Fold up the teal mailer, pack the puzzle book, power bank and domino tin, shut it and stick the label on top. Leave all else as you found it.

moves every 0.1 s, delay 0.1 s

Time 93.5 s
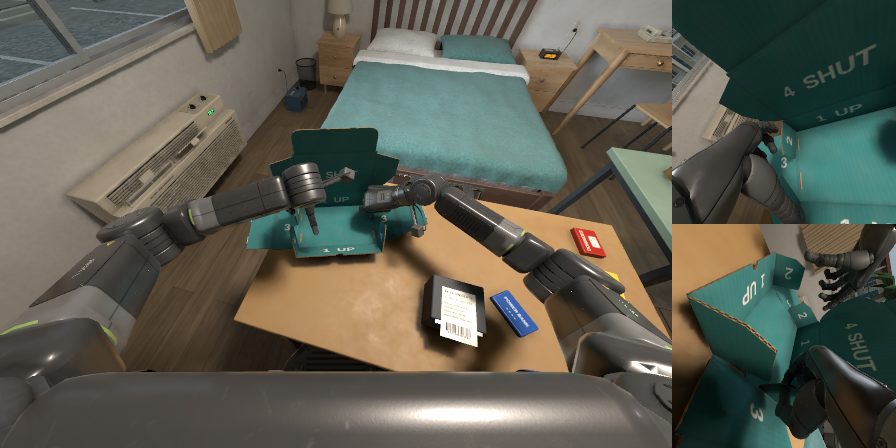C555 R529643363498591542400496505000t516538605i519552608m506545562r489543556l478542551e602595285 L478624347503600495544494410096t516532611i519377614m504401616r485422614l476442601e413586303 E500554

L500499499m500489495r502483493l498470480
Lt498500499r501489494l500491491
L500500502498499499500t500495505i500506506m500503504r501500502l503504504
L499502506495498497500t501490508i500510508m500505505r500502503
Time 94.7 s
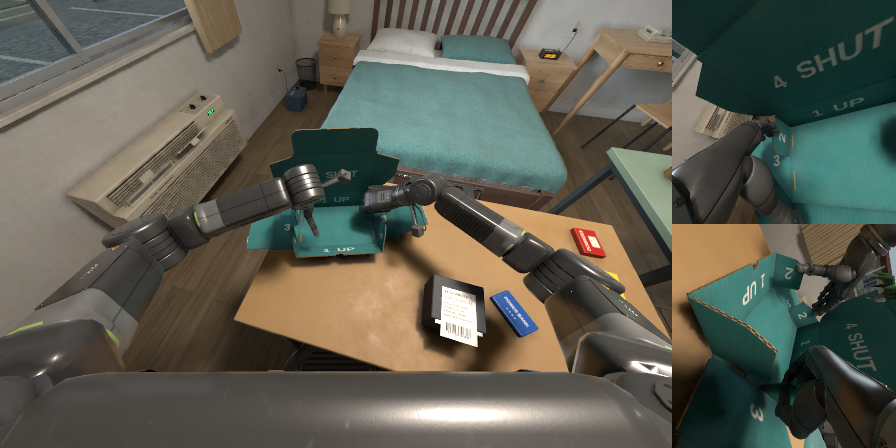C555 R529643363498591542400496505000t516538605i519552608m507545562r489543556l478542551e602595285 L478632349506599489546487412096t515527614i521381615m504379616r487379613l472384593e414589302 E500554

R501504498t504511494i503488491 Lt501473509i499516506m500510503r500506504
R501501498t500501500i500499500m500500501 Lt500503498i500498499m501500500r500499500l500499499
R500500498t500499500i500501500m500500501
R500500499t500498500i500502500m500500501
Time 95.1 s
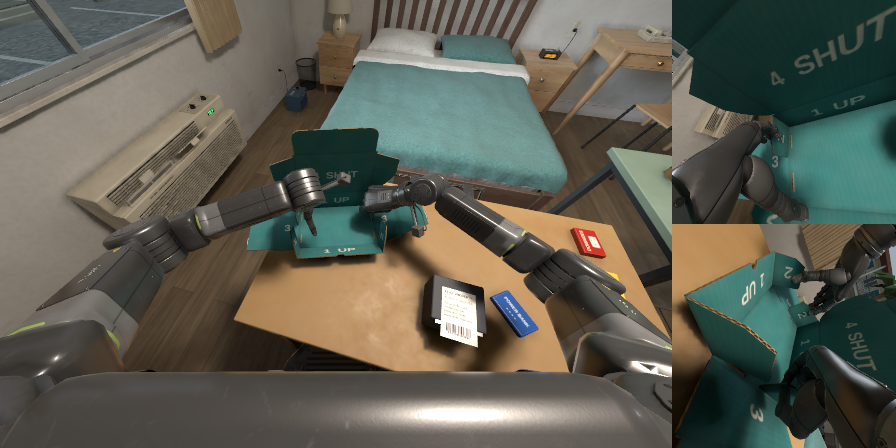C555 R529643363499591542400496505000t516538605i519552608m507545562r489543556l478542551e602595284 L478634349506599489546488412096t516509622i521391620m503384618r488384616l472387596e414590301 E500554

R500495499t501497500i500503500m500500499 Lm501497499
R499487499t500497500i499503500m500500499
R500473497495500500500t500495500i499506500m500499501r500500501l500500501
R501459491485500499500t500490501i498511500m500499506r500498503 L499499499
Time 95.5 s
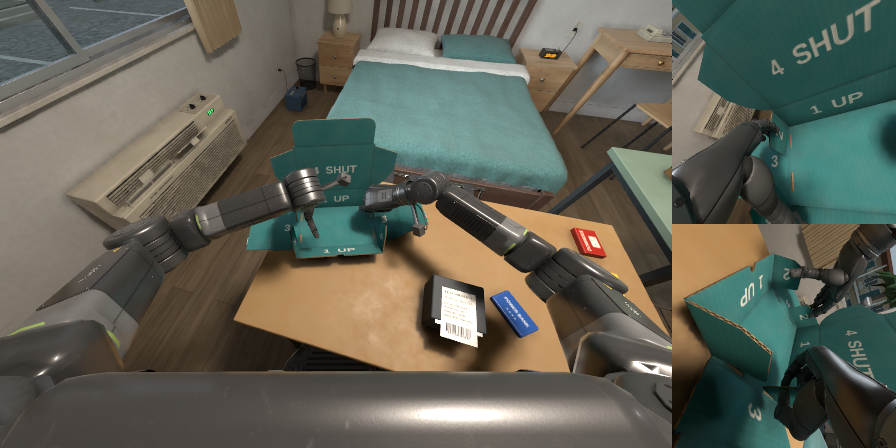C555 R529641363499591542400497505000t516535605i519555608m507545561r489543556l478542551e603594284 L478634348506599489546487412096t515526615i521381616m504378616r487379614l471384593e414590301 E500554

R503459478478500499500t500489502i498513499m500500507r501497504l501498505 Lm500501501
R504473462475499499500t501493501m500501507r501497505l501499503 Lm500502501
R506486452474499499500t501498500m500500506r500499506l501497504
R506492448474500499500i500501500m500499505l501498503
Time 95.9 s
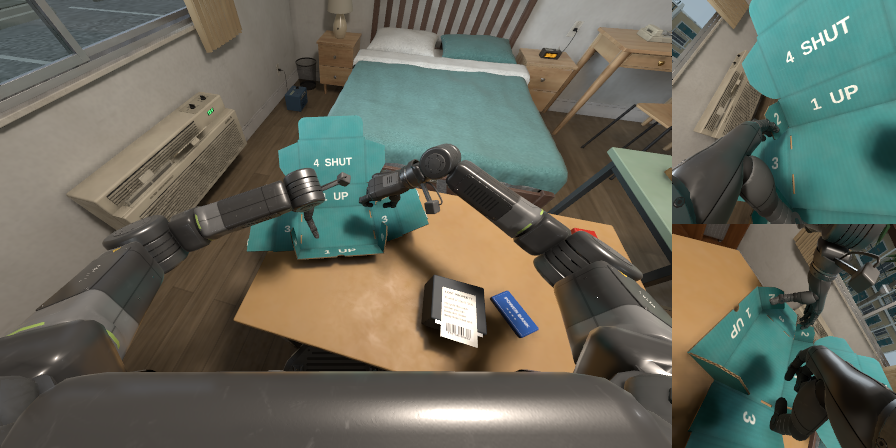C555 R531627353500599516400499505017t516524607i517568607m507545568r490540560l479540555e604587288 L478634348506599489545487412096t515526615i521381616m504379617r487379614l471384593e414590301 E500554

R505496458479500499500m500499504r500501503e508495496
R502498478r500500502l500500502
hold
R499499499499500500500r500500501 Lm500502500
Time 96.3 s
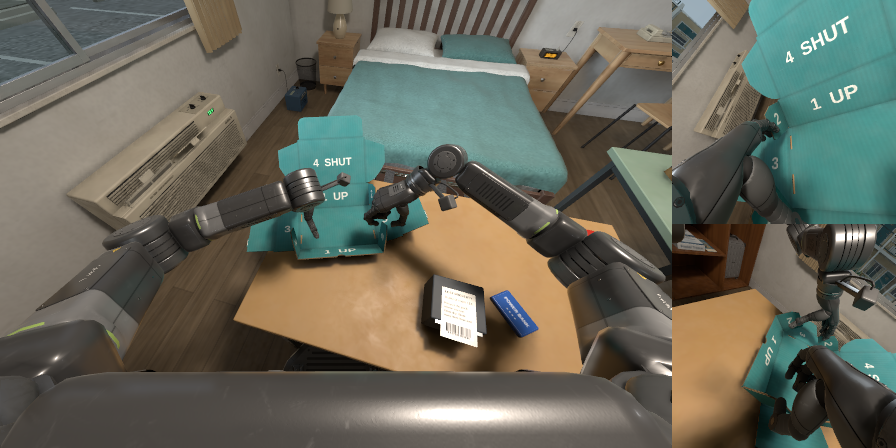C555 R533625336501599489400501505017t517525606i517569607m507544574r490540565l479538558e608585287 L478634348506599489546488412096t515526615i521381616m504379617r487379614l471384593e413590301 E500554

Rl500501501
R501492508502500500500 L500494495
R505478525507499500500 L500486488
R505473540510499501500 L499480487502500496500i499499500
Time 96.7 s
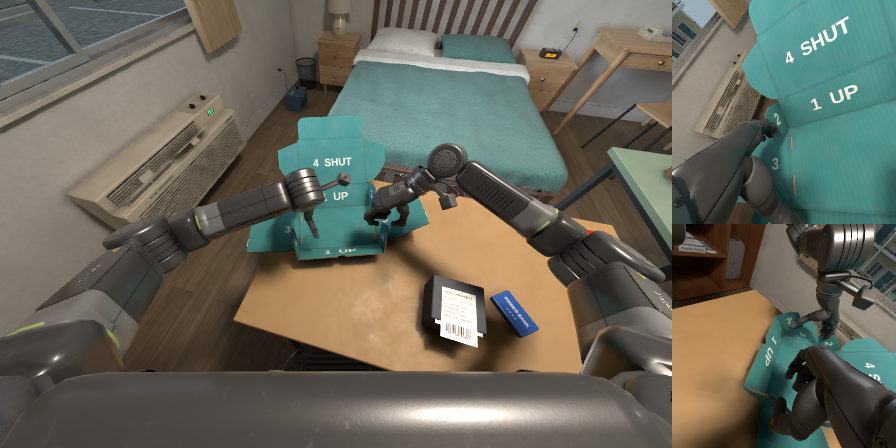C555 R533624337501599489400501505017t517525606i517569607m507544574r490540566l479539559e607585287 L478633348506599489545487412096t515526615i521381616m504381617r487379614l471384593e414590301 E500554

R501479549511499501500 L496481492506499490500e479498491
R496492552511499500500 L494485497510498484500e471501483
R493502553512500500500 L493489498512498480500i500501500m500499500e467506475
R491514550512500500500 L494492497512498478500e467509470
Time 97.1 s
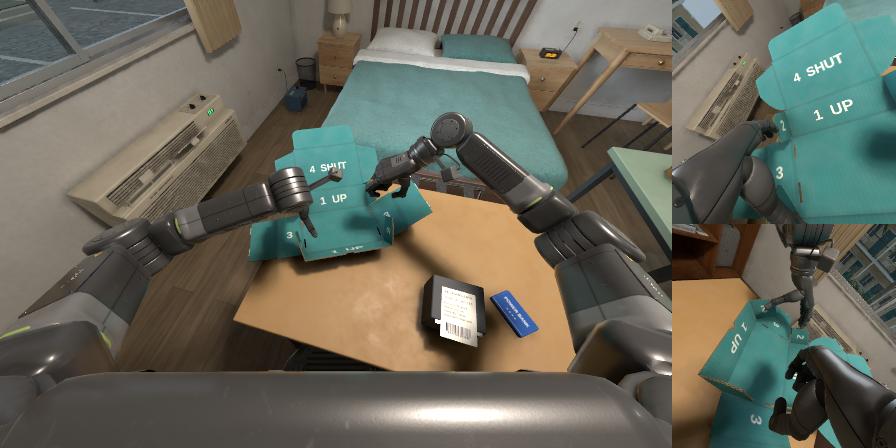C555 R534616357499600503400499503017t517525606i517569607m507544574r490540566l479539559e600581296 L478626345519598497545489411096t515526615i521380616m504381617r487379614l471384593e406589298 E500554

R490524547512499500500 L495494497512498478500e468509467
R492522535510499500500 L496494497513497478500e471508466
R496513517 L496494497513497478500
L497495497510498483500
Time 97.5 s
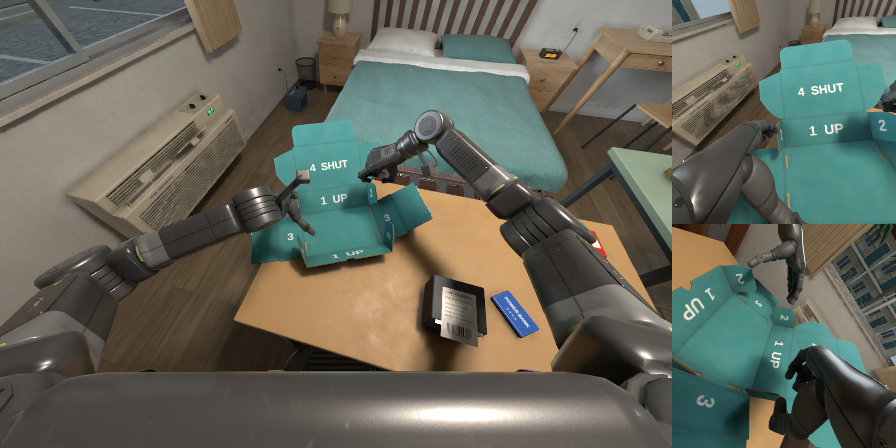C555 R531624377499598518400499502017t517525606i517569607m507544574r490540566l479539559e589582302 L477623345548586515545490411096t515526615i521381616m504380617r487379614l471384593e393593284 E500554

L499497498505500491500
hold
L500500500500500500500
hold
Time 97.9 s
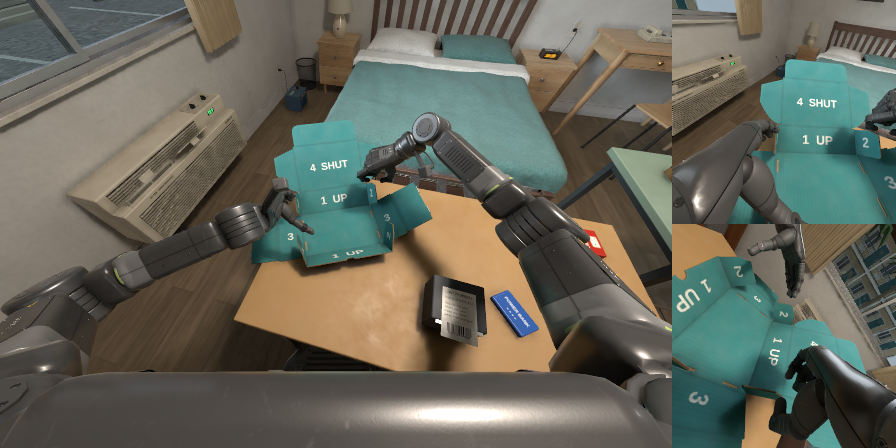C555 R531625378499598520400499502017t517525606i517569607m507544574r490540566l479539559e589582303 L477621345561576523544491411096t515526615i521381616m504380617r487379614l471384593e388594277 E500554

L500499499
hold
R500497497
R500497497
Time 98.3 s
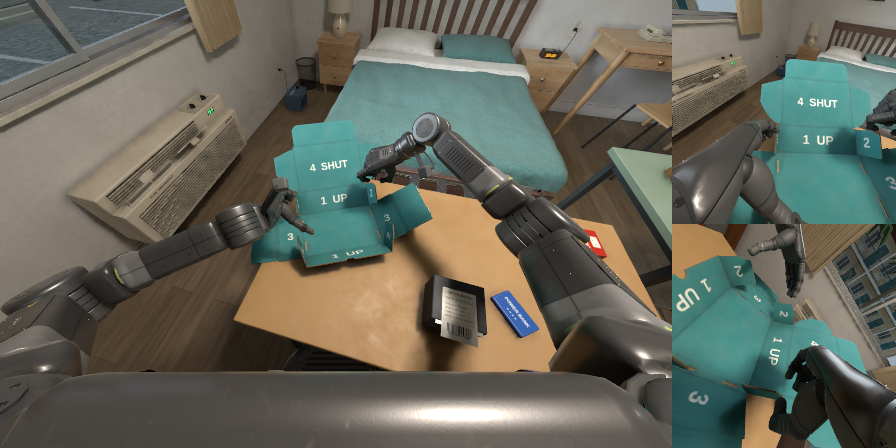C555 R530625378499598520400499502017t517525606i517569607m507544574r490540566l479539559e589582303 L477621345561576522544491411096t515526615i521381616m504380617r487379614l471384593e388594277 E500554

hold
hold
R501510503499494500500t500502500i500498500
R501520506499489500500
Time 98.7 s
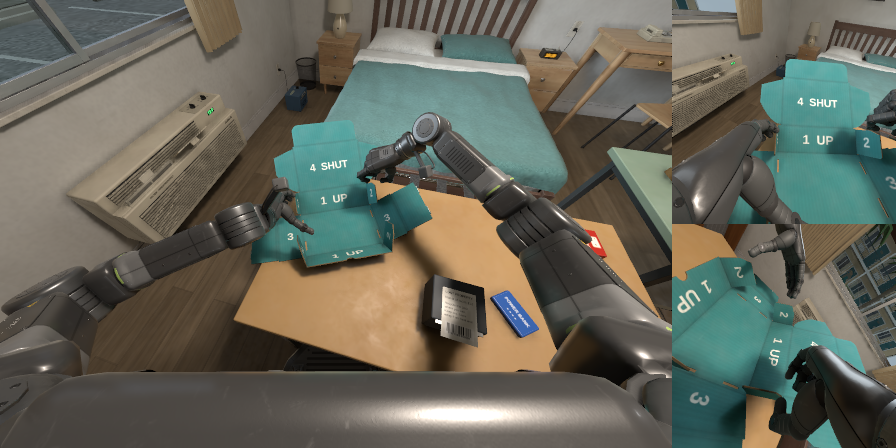C555 R530624378499598520400499502017t517525606i517569607m507544574r490540566l479539559e589582302 L477621345561576522544491411096t515526615i521381616m504380617r487379614l471384593e388594277 E500554

R500522505499491500500t501510497i502490496m500500498r500500498l500500498
R500516501t500504500i500496500m499500500r499500500l501500500
R501509499i500496501m500500501
Rt500499502r500500501l500500501
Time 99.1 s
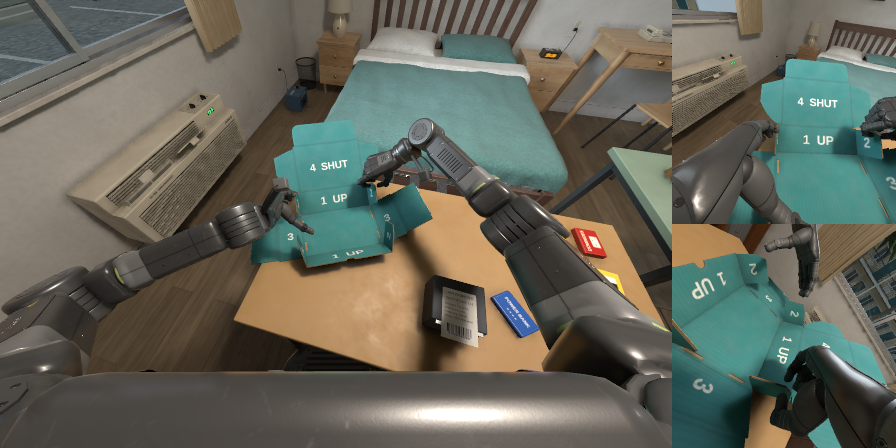C555 R531633379497598518400499491007t518531605i518562605m506544573r490540565l479539558e583583305 L477621345561576522544491411096t515526615i521381616m504380617r487379614l471384593e388594277 E500554

Rt500501501i500499501
Rt500501499i500497499m500500499
Rt501509495i502489495m500500497r500501498l500500498
Rt500504500i501495500m499500500r500501500l501500500
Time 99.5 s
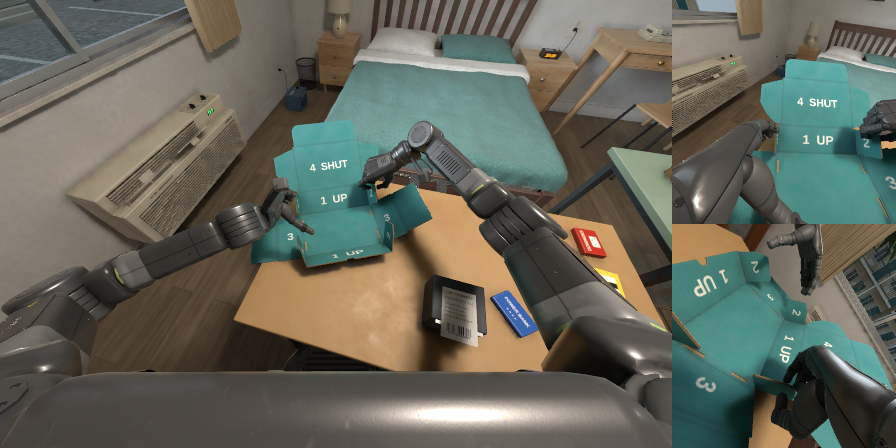C555 R531634379497598518400499491006t518531606i518562608m507544574r490540566l478539559e582583305 L477621345561576522544491411096t515526615i521381616m504380617r487379614l471384593e388594277 E500554

Ri500497501m500500501r500500501
Rt499500503i500498503
Ri500496501m500500501
R500499499t500502500i501495500
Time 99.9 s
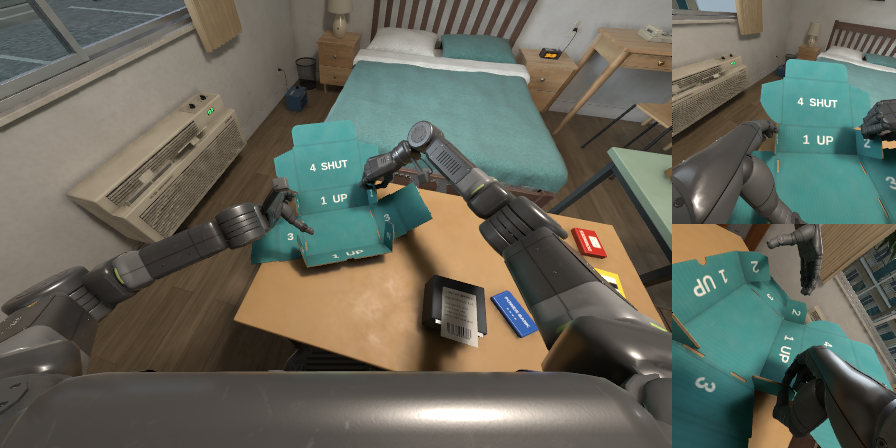C555 R531634379497598518400499491000t518536606i519556608m506544574r490540566l479539559e582583305 L477621345561576522544491411096t515526615i521381616m504380617r487379614l471384593e388594277 E500554

Rt500504500
Rt501506497i501495497m500500499r500500499
Rt502515490i503487490m500500497r500500497l500500498
Rt504522484i505480483
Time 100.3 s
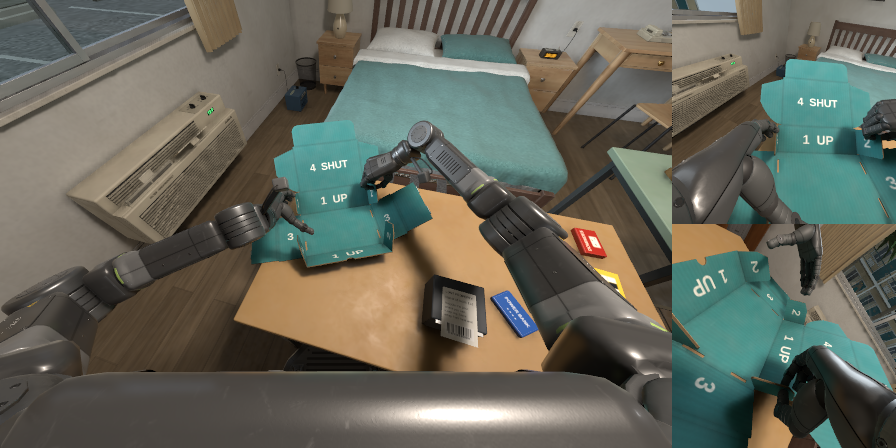C555 R531634380497598518400499491000t517537607i519553609m506543574r490540566l479539559e582583305 L477621345561576522544491411096t515526615i521381616m504380617r487379614l471384593e388594277 E500554

Rt503522484i505479482m500500497r500500497l501500497
R500499498t504523484i506478482m500500497r500500497
R500500494502500501500m500500497r500500497l501500498
R500502488505500501500i506478481m500500497r500500497l500500498
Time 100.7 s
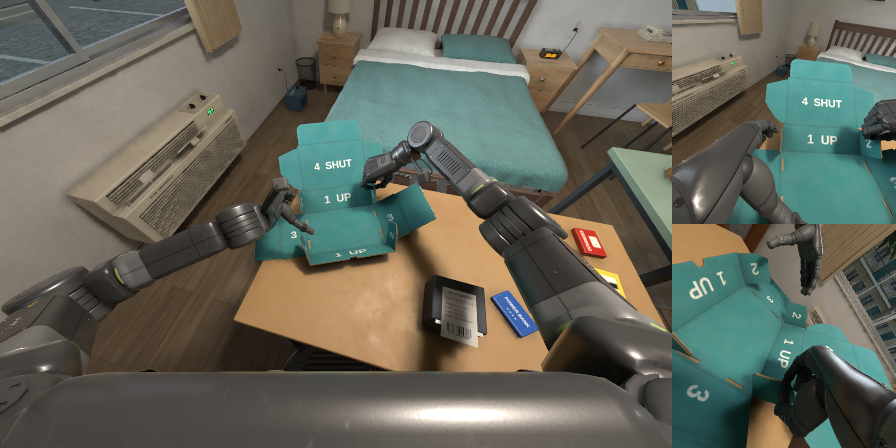C555 R531634379497598518400499491000t518539606i519552608m506544570r490540563l479539556e582584305 L477621345561576522544491411096t515526615i521381616m504380617r487379614l471384593e388594277 E500554

R501504482507500501500m500500497r500500497l500500498
R501507478508500501500
R503509478508499502500m500500497r500501497l500501498
R504512479508499502500e524511477
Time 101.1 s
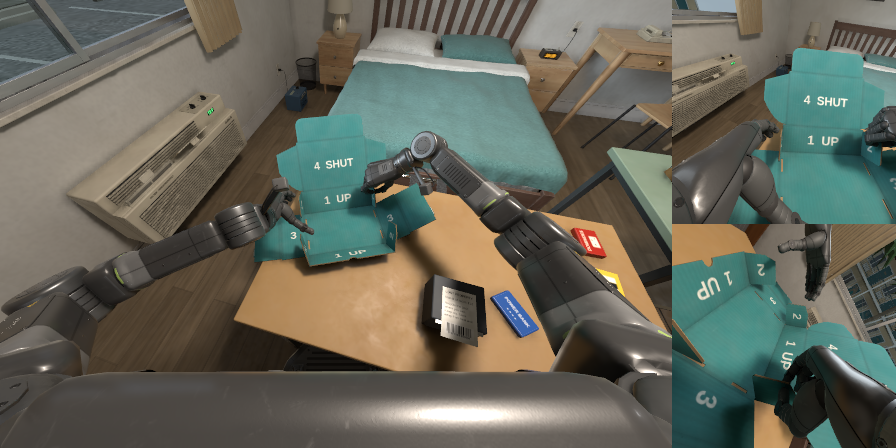C555 R530634374496596528400498492000t518539606i519552608m506544567r490540560l479539554e591588298 L477621345561576522544491411096t515526615i521381616m504380617r487379614l471384593e388594277 E500554

R504514480508500501500
R504517481508500501500m500501498r499501498l500501499
R504520484505500501500
R504522486
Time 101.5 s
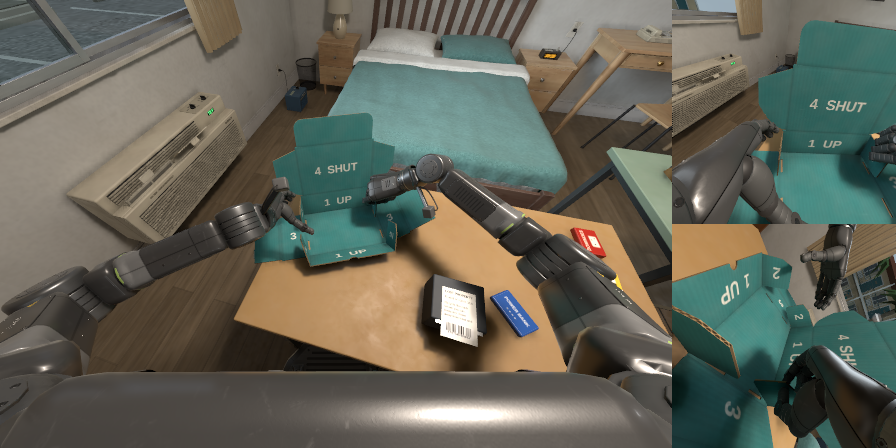C555 R531637367493592539400497491000t518539606i519552608m506544564r490541557l479540552e600592289 L477621345561576522544491411096t515526615i521381616m504380617r487379614l471384593e388594278 E500554

R502516492500499500500r500502499l500501499
R501510496500499500500
hold
R501508498
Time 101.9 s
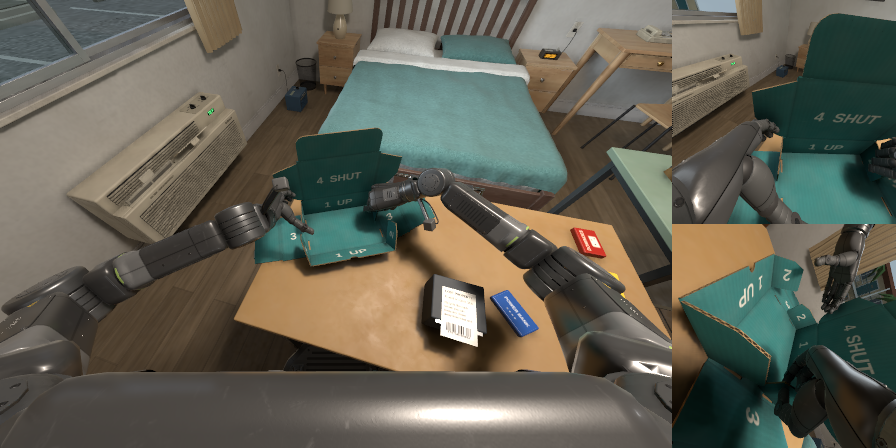C555 R532641364492590542401496490000t518539606i519552608m506545563r490543556l478542551e602595285 L477621345561576523544491411096t515526615i521381616m504380617r487379614l471384593e388594278 E500554

R501508498499500499500 L503501499500499500500
L514509494498493499500
L524516488496488498500
L520519490496490498500
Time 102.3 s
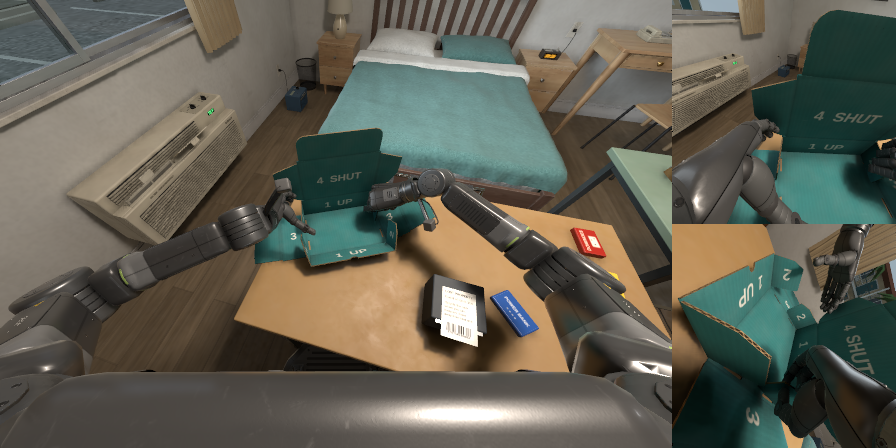C555 R532641364493590542400496491000t518539606i519552608m506545563r490543556l478542551e603595285 L479622344560576524548490413096t515526615i521381616m504380617r487379614l471384593e391596278 E500554

L509517497
L503512501
L504506501
L504504500e502500502
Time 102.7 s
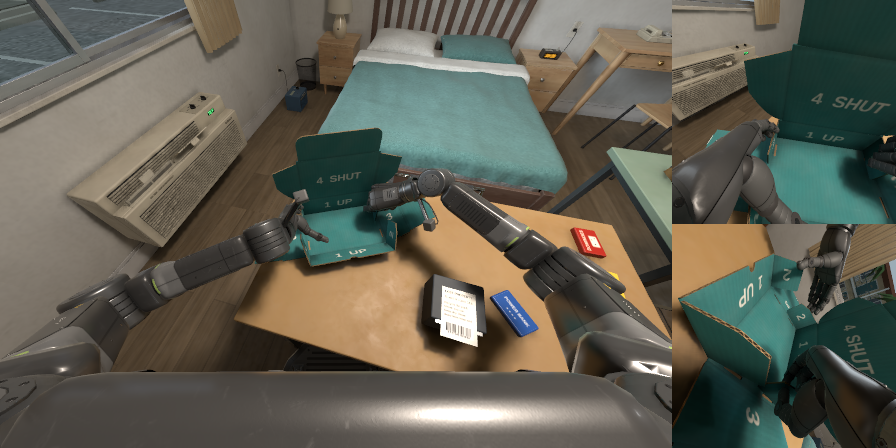C555 R532641364492590542401496491000t518539606i519552608m506545563r490543556l478542551e602595285 L484629342559576527555486418096t515526615i521381616m504380617r487379614l471384593e398603278 E500554

L503506500
L501507501
L501508500m501503502
Rt503522485i506477480 Lm501504502
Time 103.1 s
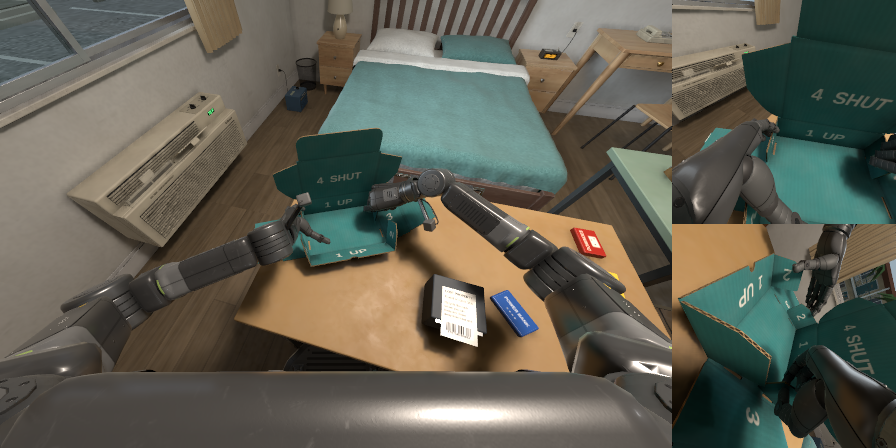C555 R532641364492590542401496491000t518539606i519552608m506545563r490543556l478542551e602595285 L485631342559576527555487418096t515526615i521381616m503377615r487379614l471384593e398604278 E500554

Li499499500m501505503
Li498499500m501506503
L501502500i497499499
Li497498499m501507503
R501505498 L501504500
R501503497 L501506500499501499500i496498499m501508503
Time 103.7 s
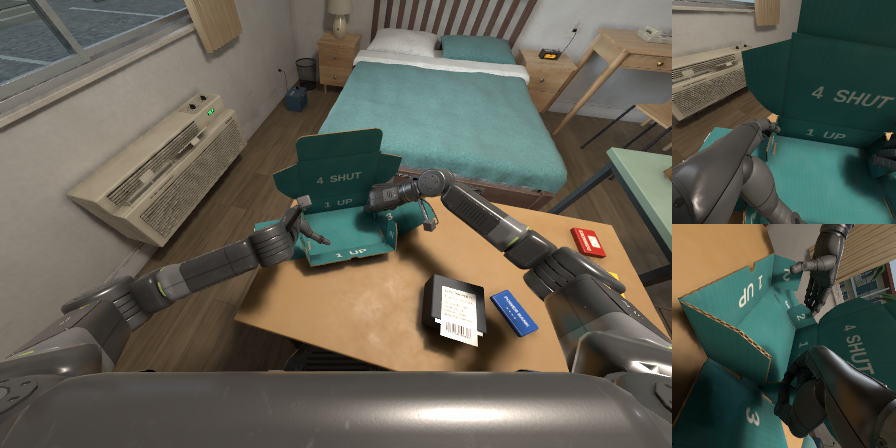C555 R532641364492590542400496491000t518539606i519552608m506545563r490543556l478542551e602595286 L485632342559576528555488418096t515526615i523382617m504377616r487379614l471384593e398604278 E500554

R501503492499503499500 L499506499499504499500
R501503486500506500500 L497505498498507499500i495497498m502509503
R500503481500508500500 L496503497498509499500
R500503482499508500500 L496503498498508499500i494496497m502509504
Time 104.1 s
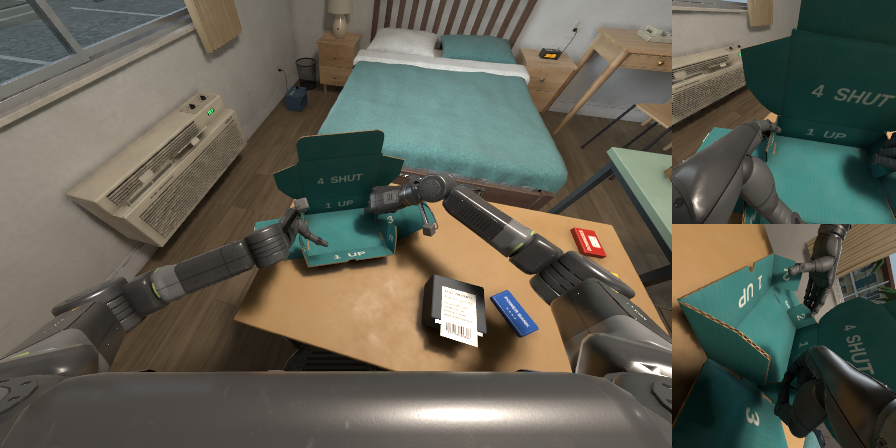C555 R532641360495590542400496497000t518539606i519552608m506545563r490543556l478542551e604595283 L484633342560576525550488414096t515526615i523383617m503378616r487379614l471384593e396603276 E500554

R500503488 L497503499498505499500i494495497
Li493495496m503510504
R500503498500500499500 Li493494496
L500503499498501499500i492493496
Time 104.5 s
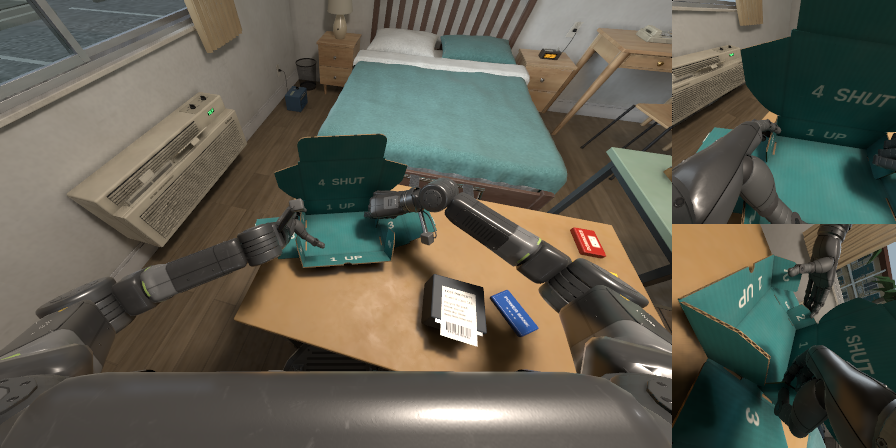C555 R532641357497591542400496502000t518539606i519552608m506545563r490543556l478542551e607595280 L483633341561576522545489412096t515526615i523384617m503378616r487379614l471384593e393601276 E500554

L500503499i492493495m504510504
R500502499t502517489i504482485 Li492492495m504511504
R500500499t501506497i502493496 L500502500495500498500i491492495
R500498499t500499500i500501500 L500501500494500497500
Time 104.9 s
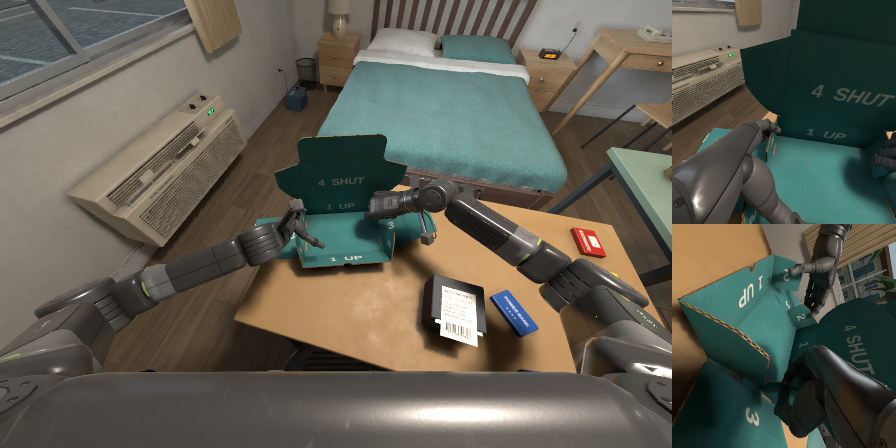C555 R532641357498591542400496503000t518539606i519552608m506545563r490543556l478542551e607595280 L483633341562576521545488411096t515526615i523383617m503378616r487379614l471384593e393601276 E500554

R500498499t499498500 L500501500495500497500i491491494m505512504
R500497500t499498500i498502500 Li490491494m505513505
R500490501t500497500i500503500 Li490491493
R500480499498500500500i499502500 Lm506514505
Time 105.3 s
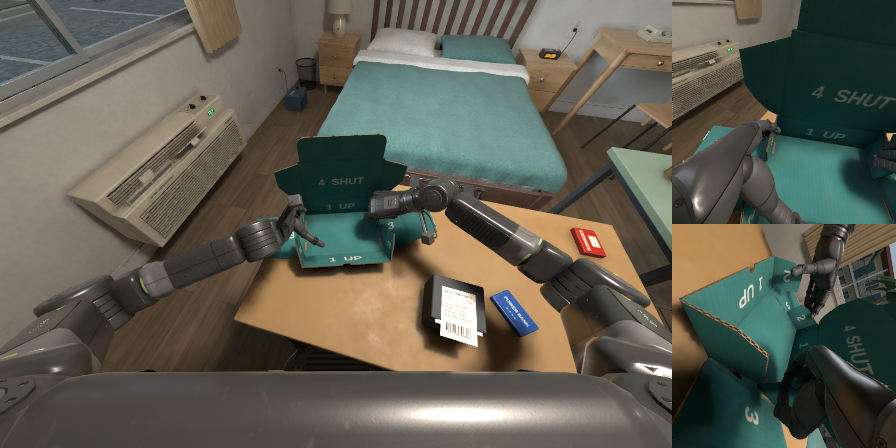C555 R532640356498591542400497502000t518536606i519554609m506545563r490543556l478542551e607595280 L483632341563576519545485412096t515526615i523383617m502378616r487379614l471384593e393600276 E500554

R502468492490500499500t500493501i498509499m500499504r500499502l500499501 Li490490493m506515505
R504461483480500499500t499489501i498513499m500499507r500498506l500500503 Li489490493
R507469470475500499500t499490501i498512499m500498507r500499505l500499504 Lm506516505
R510484457474499498500t499495500i499507500m500500506r500499503l501498506 Li489490492
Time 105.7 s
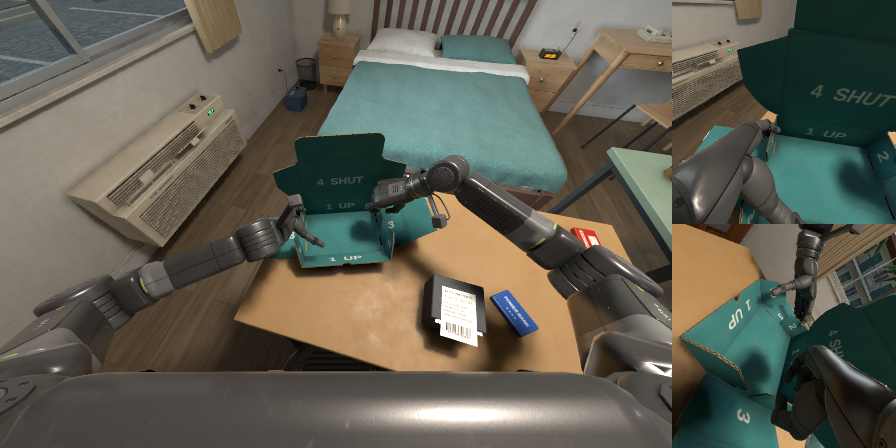C555 R534627351499597525400498503011t517528607i518565608m506543568r490541559l478541553e609589283 L483632341563576519545485412096t515526615i522383617m502377616r487379614l471384593e393600276 E500554

R511493451474499498500t500499499m500500504r500498504 Li488489492m507517505
R510496454476499498500m500501503l500499502
R506498470484500499500r500499503l500500502 Lm507518505
R502499488m500500501r500500502 Li488488492
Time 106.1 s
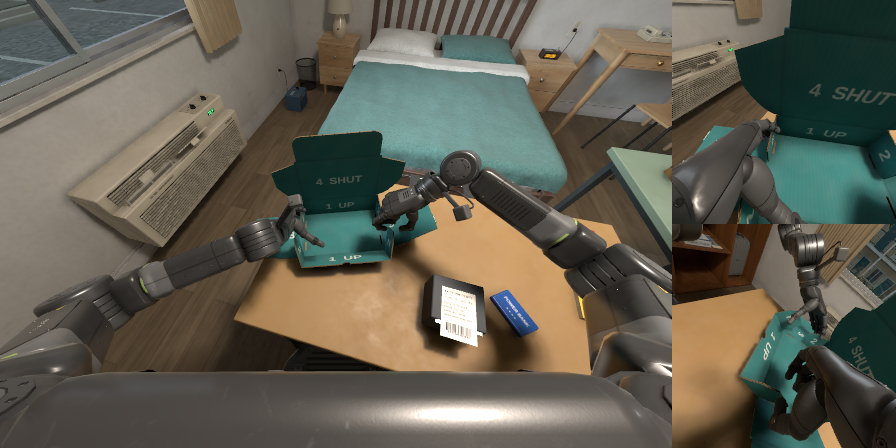C555 R538625330501600491400501502016t517525606i517569608m506544573r490539564l478539558e612586282 L483632341563576519545485412096t515526615i522382616m502378616r487379614l471384593e393600277 E500554

Li487488491m508519505
Rr500501501
Lm508520505
hold
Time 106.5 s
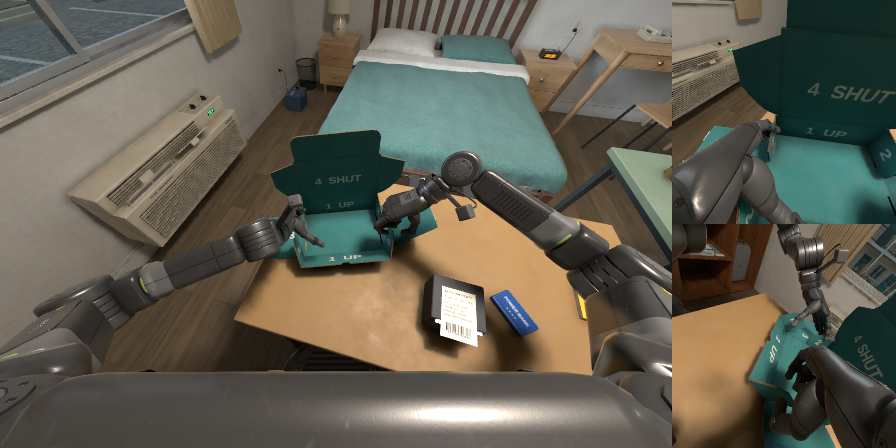C555 R538624329501599488400501502016t517525606i517569608m506543574r490540566l478539559e613585281 L483632341563576519545485412096t515526615i522382616m502378616r487379614l471384593e393600276 E500554

R500501501 Lm508521505
Li486488490
Lm509522505
Li486487490
Lm509523506
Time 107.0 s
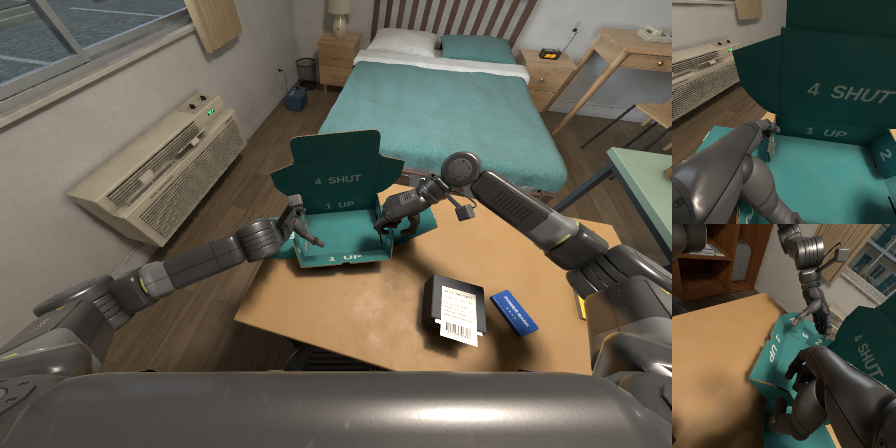C555 R538625329501599488400501502016t517525606i517569608m506543574r490540566l478539559e613585281 L483632341562576519545485412096t515526615i522382616m502378616r487379614l471384593e393600276 E500554

L500504499497501498500i485487490
Lm509524506
L500504500
Li485487489m510525505
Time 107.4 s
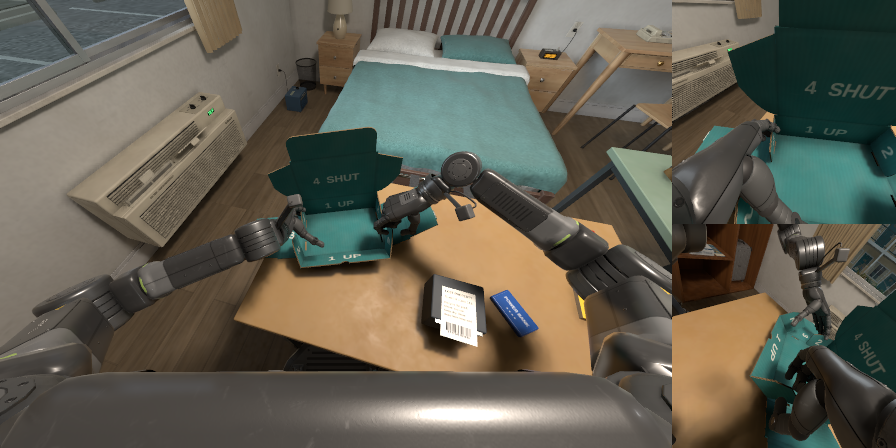C555 R538625329501599488400501502016t517525606i517569608m506543574r490540566l478539559e613586281 L483632341563576518544485412096t515526615i522381616m503378616r487379614l471384593e392600277 E500554

hold
Li484487489m510525505
L503504500m510526505
R499501501t500502500i500498500 L506504500
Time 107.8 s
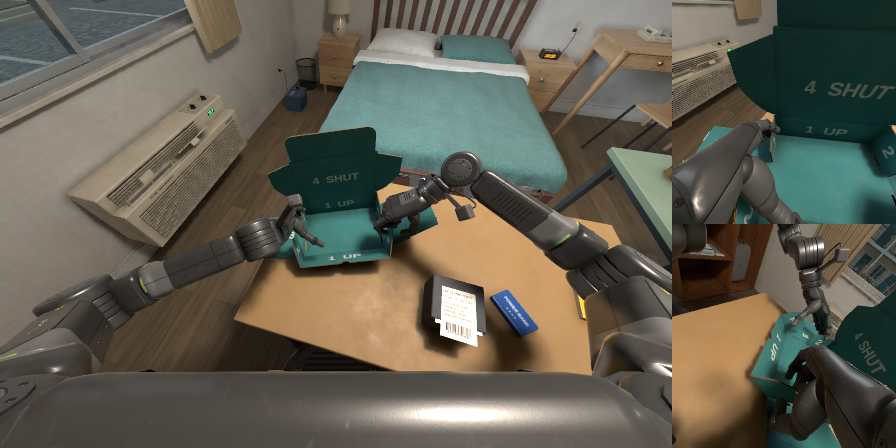C555 R538625329501599488400501502016t517525606i517569608m506543574r490540566l478539559e613586281 L483632341562576518544485412096t515526615i522382616m503378616r487379614l471384593e393600277 E500554

R499509500i500497499 L506504500m510526505
R499518498t501509497i502491496m500500498r500500498l501500499e501503497 Lm510527505
R500521498500501500500t500503500i500496500m500500501r500500501l501500501 Li483486488
R500519499t500502500i500497501m500500501r500500501 Li483486488
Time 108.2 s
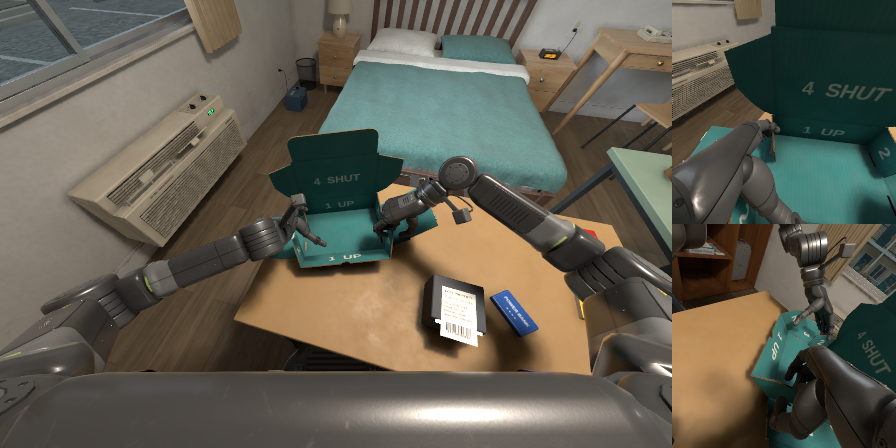C555 R538628329501599488400501502011t517528606i518565607m506543573r490540565l478539559e613586281 L484632341562576519545485412096t515526615i522382616m503379616r487379614l471384593e394601277 E500554

R500512500t500500501 Lm510527506
R499504500t500501501 Li482485487
Rt500504498i501494497m500501500r500500499l500500499 Li481484486m511527506
Rt501511495i502487494m500500497r500500497l500500497 Lm511528506
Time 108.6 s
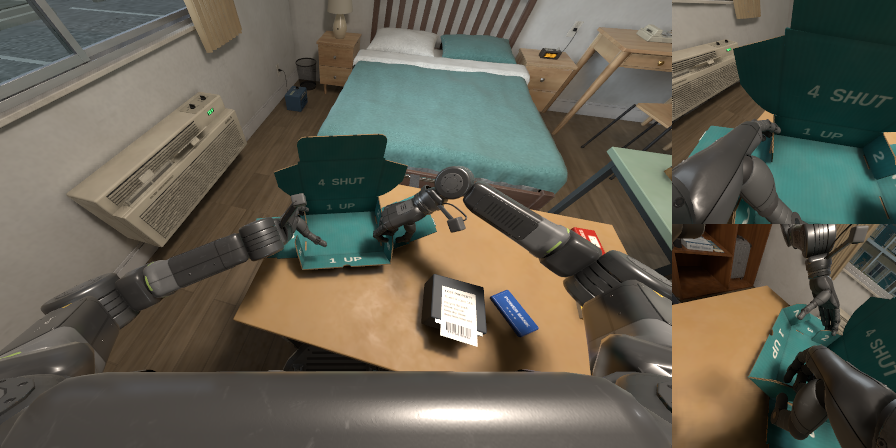C555 R538634329501599488400501503007t518531606i518563608m507543574r490540566l479539560e612588280 L484632341562576518544485412096t515526615i523383617m503379616r487379614l471384593e394601277 E500554

Rt502518491i504482490
Rt503520489i504482489m500500497r500500497l501500497 Li480483485
Rt502516491i503486492m500500497r500500497l501500498
Rt502513493i503488494m500500497r500500497l501500498 Li480483484m511529506
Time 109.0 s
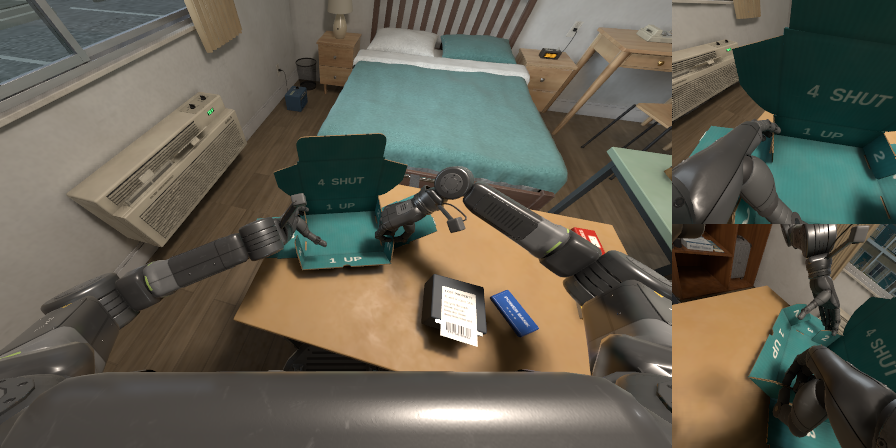C555 R538634329501599488400501503000t518538603i519554604m507543571r490540563l479540557e612588280 L484632341562576518544485412096t515526615i523383617m503379616r487379614l471384593e394601277 E500554

R498501505499500500500t502512493m500500497r500500497l500500498 Li479483484
R497503510497500499500t502512492i503487492m500500497r500500497l500500498 Li479482483
R496505515496500499500t502516490i503484490m500500497l500500498 Li478482483m512529506
R496507517495500499500t503519489i504482489m500500497r500501497l500501498 Lm512530506
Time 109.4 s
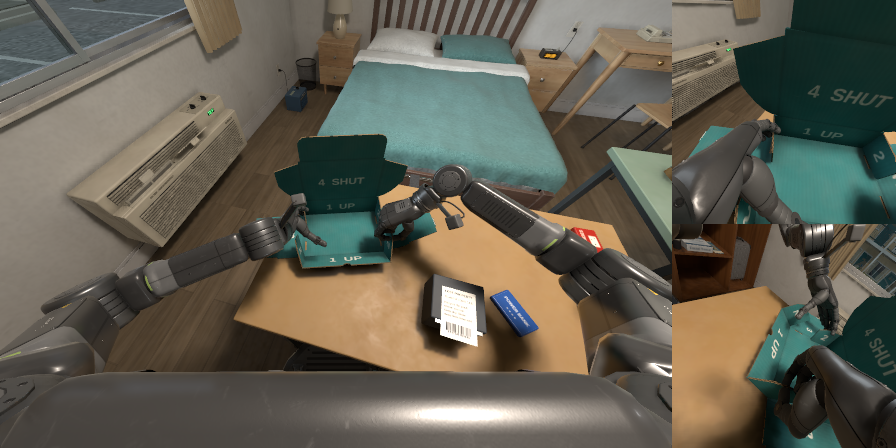C555 R537634331501599486400501503000t518539604i519554605m507544567r490540560l479540554e611588282 L484632342562576518544485411096t515526615i523383617m503379616r487379614l471384593e394601278 E500554

R497509517495500499500t503521487i504481488l500501498 Li477481482
R498512517495500499500i504481487m500501498
R499514516495500499500t503521486r499501499l500501499
R500515514495500499500 Li476480481
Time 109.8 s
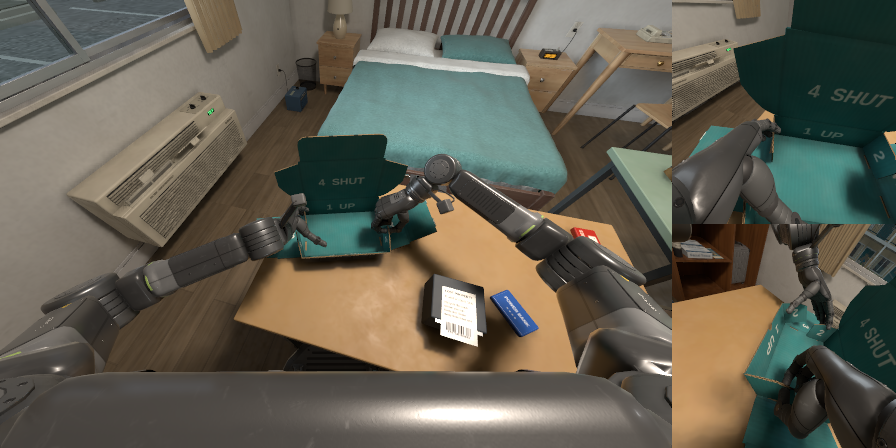C555 R536635338501598480400502503000t518539604i519553605m507544564r491541557l479541552e604589288 L484633341562576518544485411096t515526615i523383617m503379616r487379614l471384593e394601278 E500554

R500516512496500499500 L500503499
R500517510r500502499
R500513506 L500506499503499498500i476480480e497501494
L500510498509499498500i476479480m512530507
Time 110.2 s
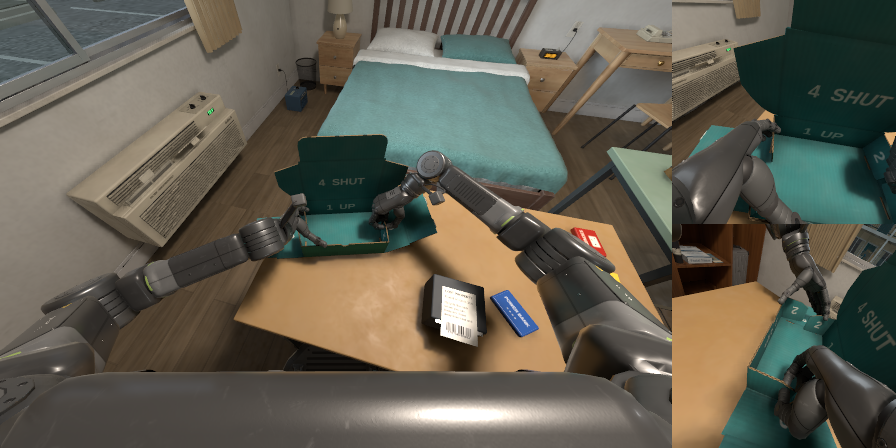C555 R536640344501597474400502503000t518539605i519553606m507544563r490542556l478541551e598590293 L485633341562576518544485411096t515526615i523383617m503379616r487379614l471384593e394601277 E500554

R502506500499500499500 L500512498512500498500
L500512499511500499500
L502509501507496499500i475480480m512528506
L504506502502491498500i474482481
